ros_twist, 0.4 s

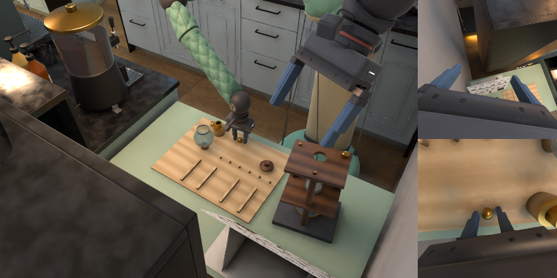R 620 -159 24, 0 0 -100, 13 -99 0, 38. L 1131 295 773, 56 -20 -81, -40 -91 -6, 110. Camera 1534 449 1164, -53 -46 -72, -60 80 -7

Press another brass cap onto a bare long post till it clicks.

right_twist: {linear: {x: -0.002, y: 0.000, z: 0.001}, angular: {x: 0.00, y: 0.00, z: 0.00}}
right_gripper: {position: 0.000}
left_twist: {linear: {x: -0.001, y: 0.000, z: 0.001}, angular: {x: 0.00, y: 0.00, z: 0.00}}
left_gripper: {position: 0.110}
